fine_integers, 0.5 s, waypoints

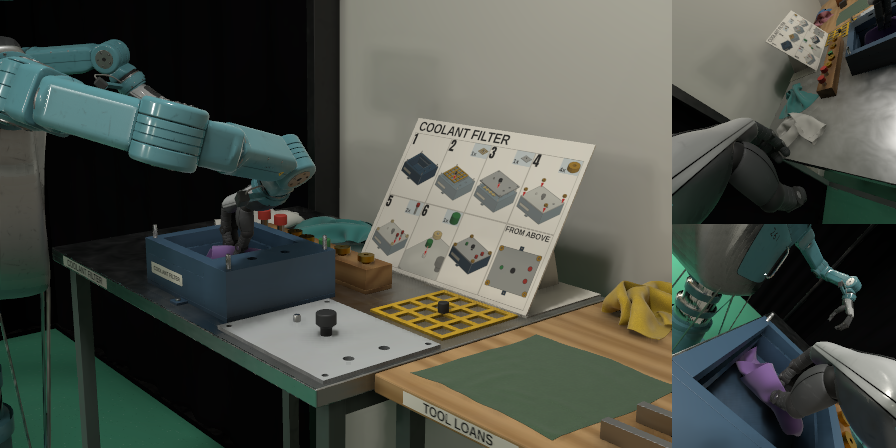R 398 -309 69, 0 17 -99, 1 99 17, 0, tips 18 42 123, 21 58 125, 5 57 125. L 529 208 172, 0 0 -100, -76 65 0, 47, tips 15 -16 124, 21 -78 125, 4 -79 126. Base. Camera -447 -1663 511, 60 76 -24, 79 -62 0
39807,-30939,6907,-96,-31264,-2660,33,1792,4216,12273,2093,5814,12518,454,5685,12501,52902,20842,17231,13160,-28514,-32,4716,1471,-1596,12410,2149,-7772,12526,400,-7853,12558,0,0,0

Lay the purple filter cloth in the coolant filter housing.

39983,-31190,6801,-774,-31366,-1762,0,1712,5463,11762,2075,4789,12152,474,5170,12271,52902,20850,17215,13162,-28513,-34,4738,1486,-1634,12410,2143,-7714,12527,404,-7781,12555,16,2,1
